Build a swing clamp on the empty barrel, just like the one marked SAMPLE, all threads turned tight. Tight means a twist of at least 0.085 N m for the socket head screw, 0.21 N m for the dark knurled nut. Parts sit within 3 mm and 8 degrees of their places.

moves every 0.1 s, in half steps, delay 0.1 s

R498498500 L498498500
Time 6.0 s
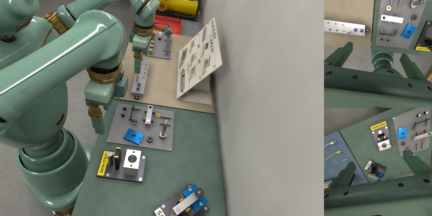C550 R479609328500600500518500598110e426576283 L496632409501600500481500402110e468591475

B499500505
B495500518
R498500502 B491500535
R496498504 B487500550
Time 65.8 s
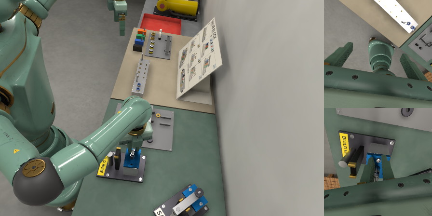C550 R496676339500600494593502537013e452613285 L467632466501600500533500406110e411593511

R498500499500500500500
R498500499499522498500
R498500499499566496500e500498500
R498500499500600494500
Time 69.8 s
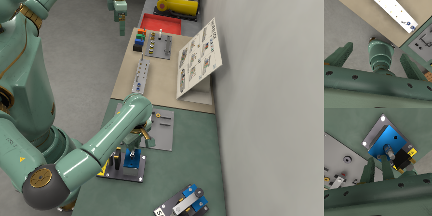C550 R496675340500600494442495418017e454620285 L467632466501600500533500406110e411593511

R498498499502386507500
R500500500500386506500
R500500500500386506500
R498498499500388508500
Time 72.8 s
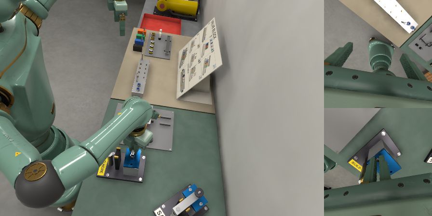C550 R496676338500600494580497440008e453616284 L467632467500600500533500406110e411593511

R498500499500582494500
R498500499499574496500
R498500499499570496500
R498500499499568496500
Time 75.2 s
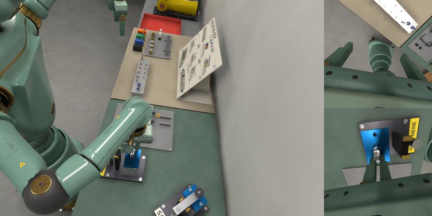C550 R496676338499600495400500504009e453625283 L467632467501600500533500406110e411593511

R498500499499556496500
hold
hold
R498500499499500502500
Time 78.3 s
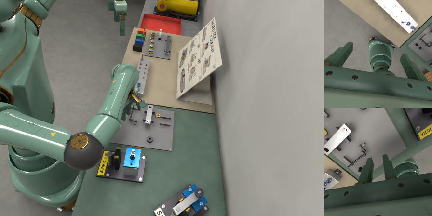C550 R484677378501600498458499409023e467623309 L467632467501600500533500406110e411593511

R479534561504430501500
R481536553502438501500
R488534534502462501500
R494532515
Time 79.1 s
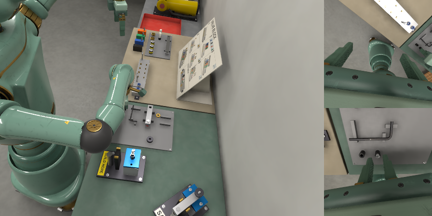C550 R479689393500600500513500401023e470628321 L467632466501600500533500406110e411593511

R500508500500500500496
R500516500501500498500
R500520500
R500518500
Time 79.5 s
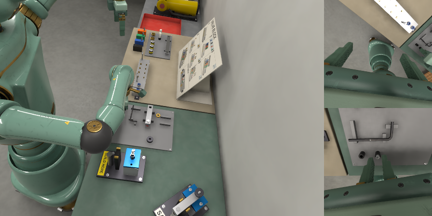C550 R479691393500600500513500401019e470629321 L467632467501600500533500406110e411593511

R500510500
hold
hold
R498498499500500500481
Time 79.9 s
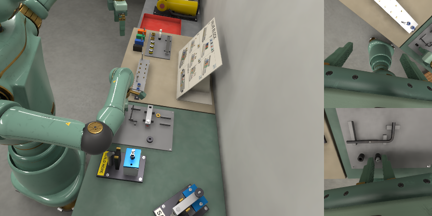C550 R479694393501600501513500401019e470631322 L467632467501600500533500406110e411593511

hold
hold
hold
R500500500
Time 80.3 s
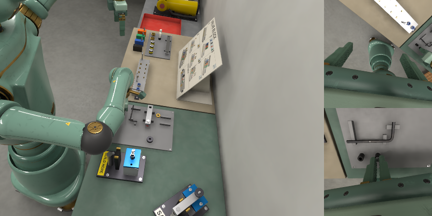C550 R479694393501600501513500401008e470630322 L467632467501600500533500406110e411593511

hold
hold
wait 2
R500480500
R501458496500498500500
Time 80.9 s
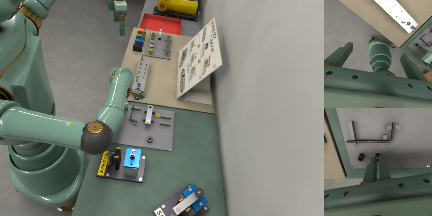C550 R479694393501600500513500401008e470630322 L467632467501600500533500406110e411593511

R503440482500484500500
R508432465500468500500 L498498499
R515436440500448500500
R519446422500430500500
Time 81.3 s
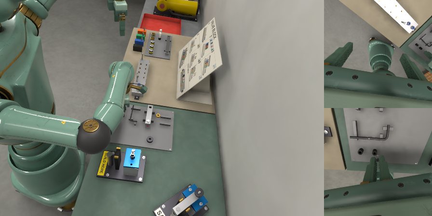C550 R480682390501600501525500403008e469623318 L467632467501600500533500406110e411593511

R520452414499422502500
R520452412498422501500
R522450413498422499500
R522452413498420499500
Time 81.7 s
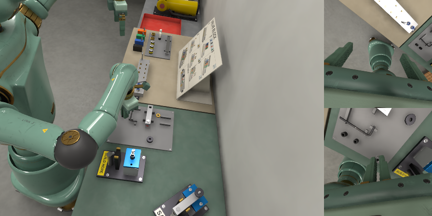C550 R484672373501600501571500429008e463614303 L467632466501600500533500406110e411593511

R522452413498420499500
R522452413500422500500
R523456411500422500500
R523464409498422499500
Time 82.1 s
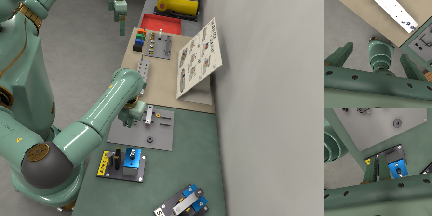C550 R489661354501600502598499480008e454607289 L467632467501600500533500406110e411593511

R524474407498422499500
R522486406498422499500
R520502414498430499500
R518518428498442499500
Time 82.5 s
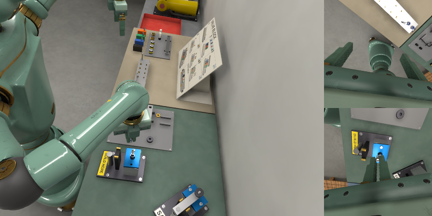C550 R494656335501600502593498536008e445605280 L467632467501600500533500406110e411593511

R512546458498466499500
R504568485
R499566498
R498548499500500500500
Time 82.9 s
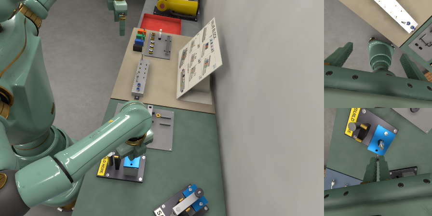C550 R496665325501600501580499560008e443609275 L467632466501600500533500406110e411593511

R498524499
hold
hold
hold
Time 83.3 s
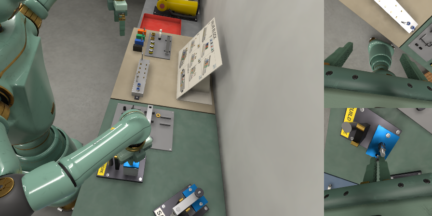C550 R496671325501600501580499560008e443612275 L467632467501600500533500406110e411593511

R498502499
R496506499
R494510498
R495510496
R497510497
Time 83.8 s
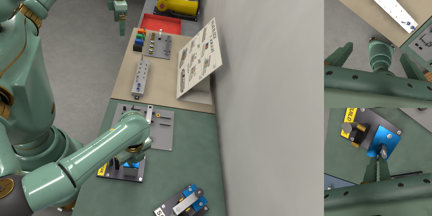C550 R496673325501600501580499560008e443613275 L467632467501600500533500406110e411593511

R498510499
R499510502
R498510499
R498508499
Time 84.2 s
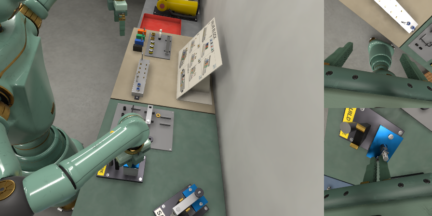C550 R496675325501600501580499560008e443614274 L467632466501600500533500406110e411593511

R498498499
hold
hold
hold
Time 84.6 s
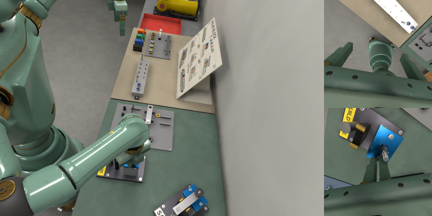C550 R496675325501600501580499560008e443614274 L467632467500600500533500406110e411593511

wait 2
R498500499499548502500
R498502499499598502500
R498502501498618501500
R499502502498618501500
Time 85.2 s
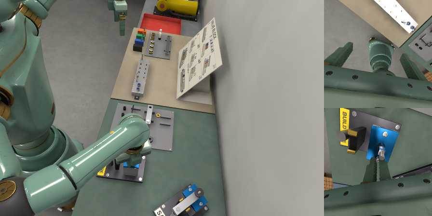C550 R495675325500600501595500530008e443615274 L467631467501600500533500406110e411593511

R499502502500620500500
R500502500500620500500
R500502500500620500500
R500502500498620499500e502506501
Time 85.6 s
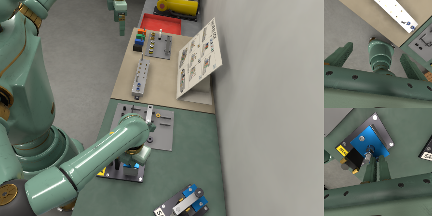C550 R495675325500600501584501446008e443617274 L467631466501600500533500406110e411593511

R500502500498620499500
R502502501498620499500
R502502501498620499500
R502502501498620499500
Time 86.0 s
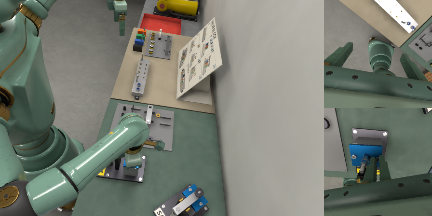C550 R495675325499600501512501401008e443619274 L467632467501600500533500406110e411593511

R502502501500620500500
R502502499500620500500e500504500
R502502499498622499500
R502502499498622499500
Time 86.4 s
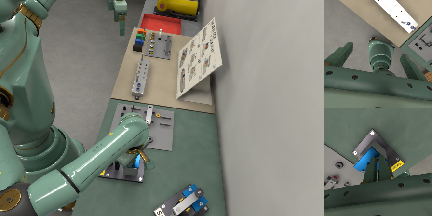C550 R495675325499600501432500427008e444621274 L467631467501600500533500406110e411593511

R502502499498620499500
R501502498498620499500
R501502498498620499500
R501502498499612502500
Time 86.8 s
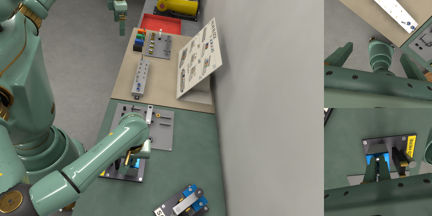C550 R495675325500600501402500518008e444624274 L467632467501600500533500406110e411593511

R501500498499572502500
hold
hold
hold
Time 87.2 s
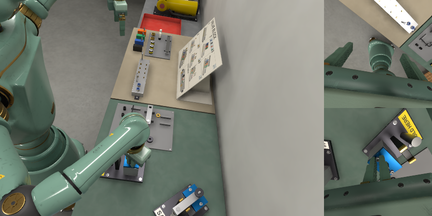C550 R496675325499600501418499557008e444625274 L467632467501600500533500406110e411593511

R499500498500500500510
R499500498500500500509
hold
hold
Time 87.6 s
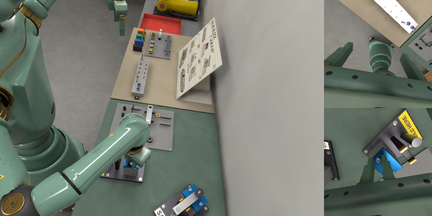C550 R495676325499600501418499557017e444625274 L467632466501600500533500406110e411593511

R499496498501476498500
R500492494502430499500
R498490491502398499500
R498492493502388499500
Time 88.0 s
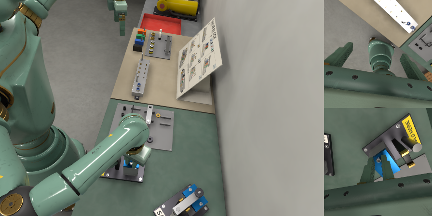C550 R495675324500600501407499537017e443624273 L467632467501600500533500406110e411593511

R499494498502386499500
R500498500503384497500e498484499
R500500500503386497500
R498498499503386497500
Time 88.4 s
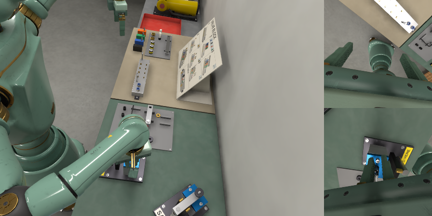C550 R495674324500600503410501456017e442622273 L467632467501600500533500406110e411593511

R498498499501386496500
R498500499501386496500
R500498500503386497500
R500498500504386495500
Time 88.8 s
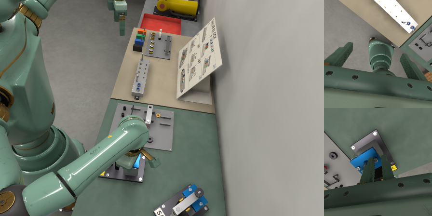C550 R495674323500600503472503404017e442620272 L467631466501600500533500406110e411593511

R498498499504386495500
R498498499502386494500
R500500500502386494500e498490499
R500500500504386495500
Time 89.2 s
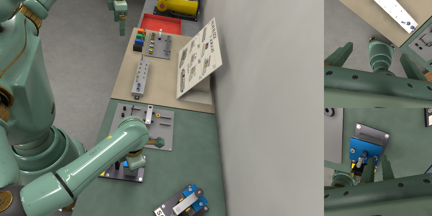C550 R495674323500600505561504421017e441618272 L467632466501600500533500406110e411593511

R499500502504386495500
R498500501502386492500
R498502506502386492500
R500508508502386492500e501490502
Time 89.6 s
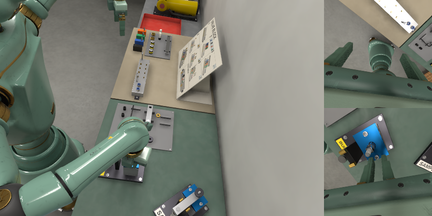C550 R495674324500600506598501483017e441618272 L467632466500600500533500406110e411593511

R500510506502410494500
R499504504501454496500
hold
hold
